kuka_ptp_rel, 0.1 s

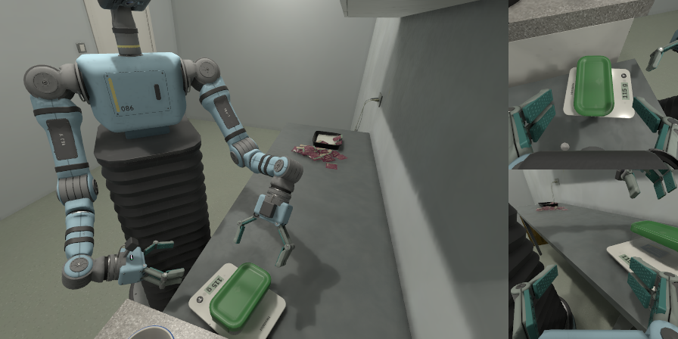R joints 18 2 56 -108 87 -106, 371 -9 69, -3 94 -34, 100 3 0, 110. L joints 31 15 78 48 -87 -58, 521 177 157, 34 -55 -76, -86 -51 -1, 120. Torso joints 383. Camera 887 -21 656, -77 39 -51, 44 90 2

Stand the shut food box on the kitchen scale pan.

R: PTP_REL {A1 0.07, A2 0.02, A3 -0.15, A4 0.03, A5 0.00, A6 -0.06}
L: PTP_REL {A1 -0.05, A2 1.22, A3 1.31, A4 1.21, A5 -0.91, A6 0.91}
